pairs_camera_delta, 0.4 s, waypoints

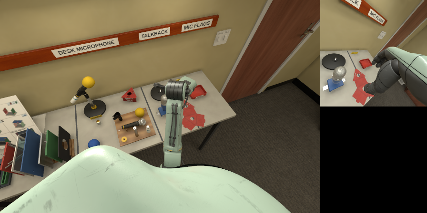R 117 -67 790, 3 42 91, 54 -77 33, 76, tips 20 9 149, 30 103 150, 8 104 150, -13 48 80. Base. Head 46 55. Camera 915, 0 -57 -82

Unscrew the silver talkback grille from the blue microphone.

position x=-63 y=-40 z=+48 rotation rx=-5.5 ry=-1.4 rz=+1.1 grip=+1 thumb thumb_x=+0 thumb_y=+0 thumb_z=+0 index index_x=+0 index_y=+0 index_z=+0 middle middle_x=+0 middle_y=+0 middle_z=+0 ring ring_x=+0 ring_y=+0 ring_z=+0 | base forward=+0 left=+0 turn_left=+0.0
